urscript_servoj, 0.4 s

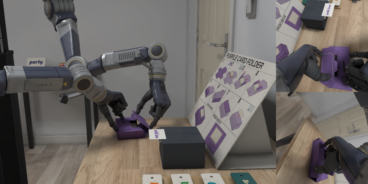R joints 31 46 -94 87 72 -39 -68, 429 79 42, 38 23 -90, -29 95 12, 49, tips 16 3 124, 15 92 125, 7 44 74, -10 40 66, -21 38 59. L joints -26 41 47 70 -7 -99 -31, 508 132 49, -49 -13 -86, -82 40 40, 47, tips 15 -3 124, 17 -88 125, 6 -44 74, -10 -40 66, -21 -39 60. Torso joints 581. Base. Camera 937 -732 363, -46 86 -22, 89 46 -2
servoj([0.5400, 0.8044, -1.6450, 1.5141, 1.2489, -0.6875, -1.1867]) # right
rq_move(124) # right
set_thumb([0.016, 0.003, 0.124]) # right
set_index([0.015, 0.092, 0.125]) # right
set_middle([0.007, 0.044, 0.074]) # right
set_ring([-0.010, 0.040, 0.066]) # right
set_little([-0.021, 0.038, 0.059]) # right
servoj([-0.4468, 0.7143, 0.8264, 1.2177, -0.1282, -1.7238, -0.5491]) # left
rq_move(130) # left
set_thumb([0.015, -0.003, 0.124]) # left
set_index([0.017, -0.088, 0.125]) # left
set_middle([0.006, -0.044, 0.074]) # left
set_ring([-0.010, -0.040, 0.066]) # left
set_little([-0.021, -0.039, 0.060]) # left
set_torso([0.581])
set_base([0.000, 0.000, 0.0000])

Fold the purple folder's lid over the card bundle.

servoj([0.5543, 0.8149, -1.6462, 1.5059, 1.3383, -0.7163, -1.3106]) # right
rq_move(168) # right
set_thumb([0.006, 0.009, 0.124]) # right
set_index([0.016, 0.090, 0.125]) # right
set_ring([-0.010, 0.040, 0.065]) # right
servoj([-0.4367, 0.7268, 0.8403, 1.1942, -0.1815, -1.7237, -0.4147]) # left
rq_move(138) # left
set_thumb([0.016, -0.003, 0.125]) # left
set_index([0.019, -0.082, 0.127]) # left
set_middle([0.006, -0.044, 0.075]) # left
set_base([0.000, 0.000, 0.0003])
